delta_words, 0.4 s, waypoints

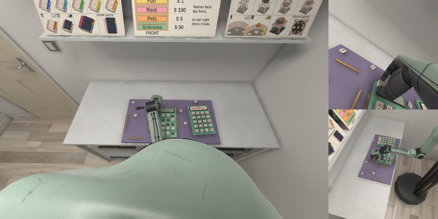R -67 821 534, 1 100 8, 14 -8 99, 7, tips 19 37 148, 21 72 150, 8 54 76, -13 51 67. Base. Camera 1754, 0 85 53, 100 0 0

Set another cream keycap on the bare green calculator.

R right 37 down 1 near 12 ccw 25 close 7t502514496i502487495m500499500r500500501 B500500500
